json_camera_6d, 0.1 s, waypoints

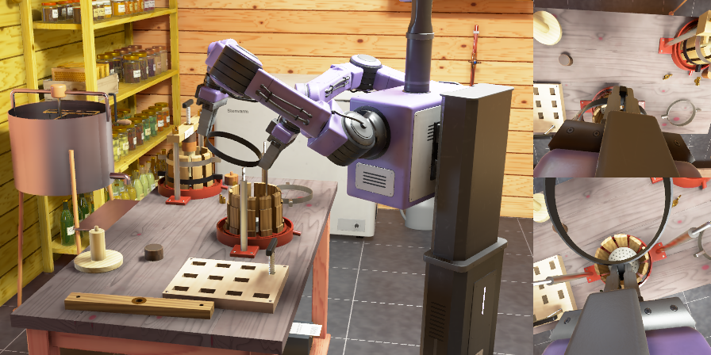R -1 -37 1907, -49 77 42, 34 -27 90, 11. L -166 -128 1942, -28 89 37, 34 -27 90, 11. Base. Camera 712, 0 -96 -28
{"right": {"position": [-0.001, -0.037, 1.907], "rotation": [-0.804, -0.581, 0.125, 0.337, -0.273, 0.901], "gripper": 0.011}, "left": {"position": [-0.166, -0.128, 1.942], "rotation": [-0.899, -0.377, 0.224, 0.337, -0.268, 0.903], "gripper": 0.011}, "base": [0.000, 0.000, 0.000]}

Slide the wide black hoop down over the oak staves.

{"right": {"position": [0.033, -0.019, 1.905], "rotation": [-0.904, -0.406, 0.133, 0.261, -0.278, 0.925], "gripper": 0.000}, "left": {"position": [-0.147, -0.072, 1.941], "rotation": [-0.961, -0.164, 0.224, 0.263, -0.270, 0.926], "gripper": 0.000}, "base": [0.000, 0.000, 0.001]}
